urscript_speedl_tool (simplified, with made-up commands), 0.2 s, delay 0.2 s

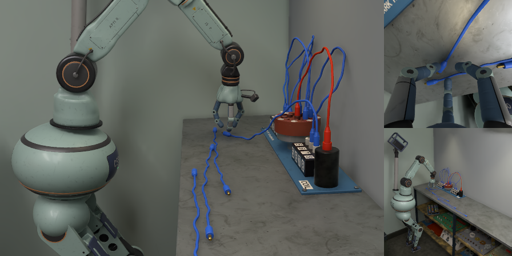R 108 384 1489, -7 99 12, -84 1 -54, 34, tips 0 -25 146, 21 12 146, -21 12 146. Base. Camera 432, -1 25 97, 100 5 0

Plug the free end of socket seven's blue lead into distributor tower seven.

speedl(in_tool([0.010, -0.005, 0.024, 0.00, 0.00, 0.00]), a=5)
rq_move(209)
set_thumb([0.000, 0.019, 0.000])
set_index([-0.020, -0.009, 0.002])
set_middle([0.019, -0.012, 0.000])
set_base([0.000, 0.000, 0.00])
